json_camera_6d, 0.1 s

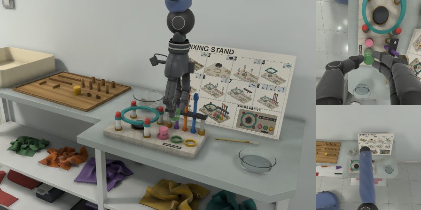R 53 10 949, -4 91 40, 39 -36 85, 20, tips 0 -23 176, 15 18 178, -15 21 178. Base. Camera 518, 3 -92 -40
{"arm": {"position": [0.053, 0.010, 0.949], "rotation": [-0.919, -0.191, 0.345, 0.393, -0.359, 0.847], "gripper": 0.020, "thumb": [0.000, -0.023, 0.176], "index": [0.015, 0.018, 0.178], "middle": [-0.015, 0.021, 0.178]}, "base": [0.000, 0.000, 0.000]}

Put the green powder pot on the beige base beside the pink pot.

{"arm": {"position": [0.062, 0.042, 0.957], "rotation": [-0.916, -0.184, 0.357, 0.400, -0.358, 0.844], "gripper": 0.005, "thumb": [0.000, -0.012, 0.173], "index": [0.015, 0.010, 0.175], "middle": [-0.015, 0.012, 0.175]}, "base": [0.000, 0.000, 0.000]}
